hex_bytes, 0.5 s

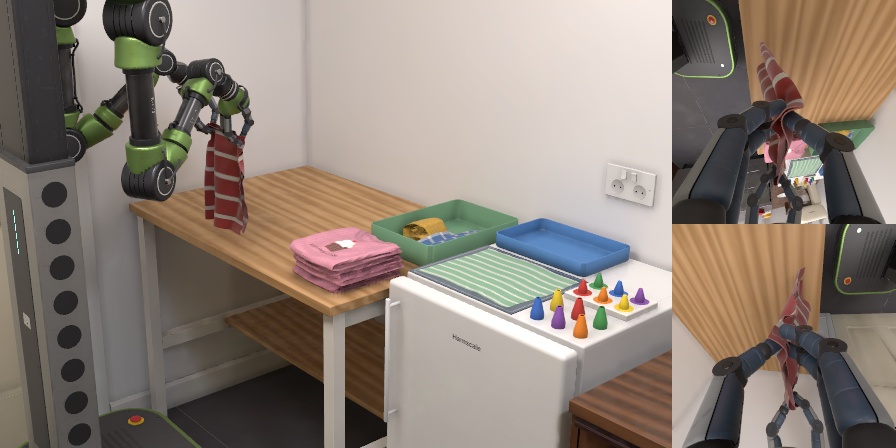R -269 637 2538, 4 96 29, -79 21 -58, 0, tips 0 -8 145, 12 3 147, -12 3 147. L -364 636 2662, 29 96 -4, 77 -21 61, 0, tips 0 6 145, 12 -6 147, -12 -4 147. Base. Camera 956, 0 33 94, 100 0 0

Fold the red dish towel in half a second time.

8007FB803800800800FFF8008008008008008008008008008008058037F6800802FFF8008008008008008008008008006458007FD
